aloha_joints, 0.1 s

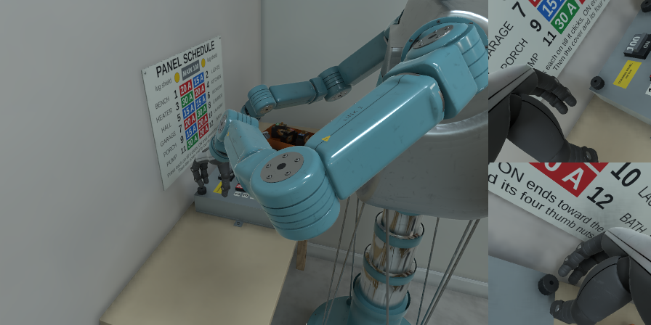R joints 46 15 -61 84 6 -86 78, 536 -105 99, 4 0 -100, 92 -39 4, 31, tips 12 24 124, 25 69 125, 6 71 125. L joints 57 53 -75 113 39 -57 46, 466 192 152, 1 0 -100, -94 35 -1, 59, tips 15 -10 124, 24 -84 125, 6 -84 125. Torso joints 451. Base. Camera 137 806 631, 32 -80 -51, -94 -35 -3
[0.986, 0.924, -1.302, 1.972, 0.683, -0.997, 0.808, 0.62, 0.015, -0.010, 0.124, 0.024, -0.084, 0.125, 0.006, -0.084, 0.125, 0.795, 0.258, -1.066, 1.460, 0.098, -1.497, 1.359, 0.32, 0.012, 0.024, 0.124, 0.025, 0.069, 0.125, 0.006, 0.071, 0.125, 0.451, 0.000, 0.000, 0.000]

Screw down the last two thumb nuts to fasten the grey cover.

[0.986, 0.924, -1.273, 2.048, 0.639, -1.129, 0.949, 0.62, 0.015, -0.010, 0.124, 0.024, -0.084, 0.125, 0.006, -0.084, 0.125, 0.790, 0.381, -1.056, 1.675, 0.175, -1.554, 1.294, 0.61, 0.015, 0.009, 0.124, 0.024, 0.085, 0.125, 0.006, 0.085, 0.125, 0.450, 0.000, 0.000, 0.000]
